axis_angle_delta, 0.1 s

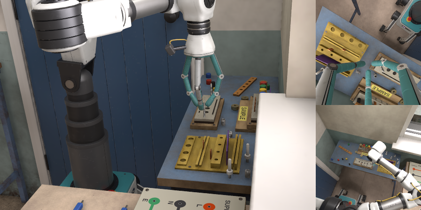R 494 -248 96, 1 0 -100, -1 100 0, 19, tips 0 -16 199, 14 8 199, -14 8 199. Base. Camera 668 -1287 569, -25 88 -41, 97 25 -7

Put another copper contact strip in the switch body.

position: 1.1 -6.5 -0.9; rotation: -0.21 0.74 0.64 0.6; gripper: 1.9; thumb: 0.0 0.0 0.0; index: 0.0 0.0 0.0; middle: 0.0 0.0 0.0
base: 0.0 0.0 0.0
